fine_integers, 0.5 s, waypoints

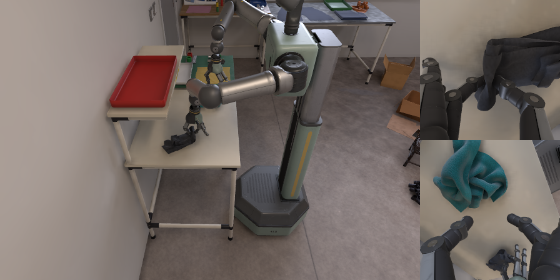R 413 -231 176, 9 0 -100, -86 50 -8, 52, tips 0 -36 145, 23 102 130, 0 34 147, -23 101 131. L 529 75 39, 15 0 -99, 94 31 14, 3, tips 0 12 143, 23 -84 143, 0 -8 146, -23 -79 145. Base. Camera 366 1243 1039, 4 -74 -67, -100 -3 -2
41322,-23139,17596,-15380,26486,-697,5198,0,-3553,14516,2303,10211,12950,0,3415,14656,-2303,10053,13106,52936,7518,3882,17786,24386,1357,267,0,1250,14325,2303,-8385,14319,0,-788,14581,-2303,-7945,14460,0,0,0

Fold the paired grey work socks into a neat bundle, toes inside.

41333,-23093,17588,-15378,26485,-692,5257,0,-3566,14514,2303,10239,12925,0,3484,14612,-2303,10380,12782,43401,2008,4557,17885,24490,1213,0,0,-897,13203,2303,-8870,13979,0,2594,12381,-2303,-7908,14471,-72,-63,-3
